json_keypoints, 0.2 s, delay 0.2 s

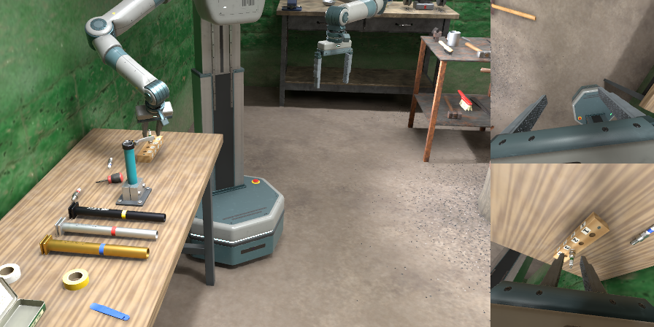R 352 -490 82, -58 3 -82, -6 -100 0, 40. L 538 210 240, 0 0 -100, 0 -100 0, 128. Base. Camera 2105 -960 849, -80 40 -45, 45 89 0
{"right": {"points": [420.9, -494.3, 180.4, 353.4, -460.5, 82.4, 349.9, -520.4, 82.5]}, "left": {"points": [538.0, 210.3, 359.9, 537.9, 136.2, 240.0, 537.7, 284.2, 239.9]}, "base": [0.0, 0.0, 0.000]}

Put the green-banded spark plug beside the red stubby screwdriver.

{"right": {"points": [402.9, -492.4, 155.2, 336.2, -458.5, 56.7, 332.6, -518.5, 56.8]}, "left": {"points": [537.9, 210.4, 359.9, 537.9, 136.2, 240.0, 537.8, 284.2, 239.8]}, "base": [0.0, 0.0, 0.001]}
